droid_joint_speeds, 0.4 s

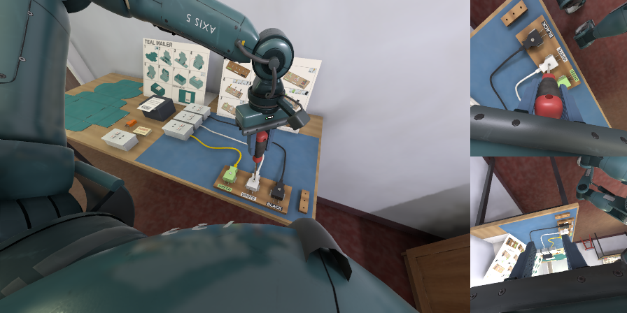R joints 78 71 -60 81 124 -97 107, 456 -359 246, 1 66 -75, -100 0 -1, 44. L joints 129 26 -122 112 -60 67 114, 388 84 192, -1 -3 -100, -70 72 -1, 33. Torso joints 356. Base. Head 23 49. Camera 101 30 481, 61 26 -75, 39 -92 0

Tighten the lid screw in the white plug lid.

[0.00, 0.00, 0.00, 0.00, 0.00, 0.00, 0.00, 0.60, 0.10, -0.06, -0.15, 0.04, 0.06, -0.16, 0.98, 1.00, 0.000, 0.000, 0.000, 0.000, 0.00, 0.00]
